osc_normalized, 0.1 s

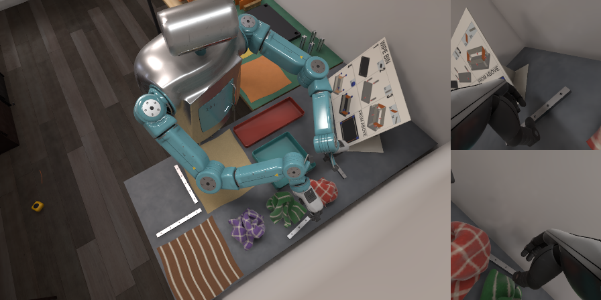R 660 -80 875, 6 -2 -100, 97 -25 7, 35, tips 15 22 124, 21 72 125, 4 72 125. L 623 201 802, 0 0 -100, -35 -94 0, 16, tips 17 -24 106, 17 -67 108, 6 -44 74. Base. Camera 605 -402 1781, -32 30 -90, 74 67 -5

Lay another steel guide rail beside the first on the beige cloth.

[0.000, 0.000, 0.000, 0.000, 0.000, 0.000, 0.28, 0.000, 0.000, 0.000, 0.000, 0.000, 0.000, 0.000, 0.000, 0.000, 0.000, 0.002, -0.010, 0.000, 0.000, 0.000, 0.73, -0.006, 0.019, 0.005, -0.005, -0.023, 0.012, 0.000, 0.006, 0.018, 0.000, 0.000, 0.000]
